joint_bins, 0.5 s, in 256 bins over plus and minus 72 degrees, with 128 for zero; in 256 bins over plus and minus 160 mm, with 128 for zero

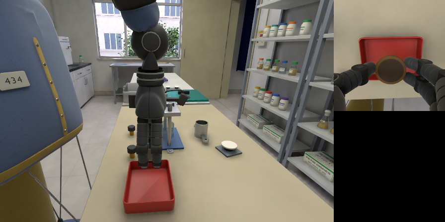R joints 136 16 -126 135 -46 18 -82, 505 -24 112, 0 0 -100, 24 -97 0, 49, tips 0 -35 176, 15 35 178, -15 36 178. Torso joints 557. Base. Camera 626 -398 368, -20 92 -34, 97 22 2

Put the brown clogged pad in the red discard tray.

123 126 125 128 129 122 119 56 128 127 129 128 128 128 128 128 128 127 128 128 128
